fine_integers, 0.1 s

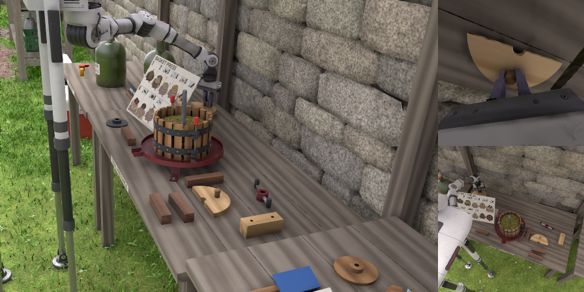R 852 181 41, -1 -1 -100, -54 84 0, 21. Base. Camera -88 -1867 794, 41 82 -40, 91 -42 7
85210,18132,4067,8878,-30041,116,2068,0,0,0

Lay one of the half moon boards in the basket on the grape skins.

84991,17155,7257,8890,-30023,120,0,1,-1,0
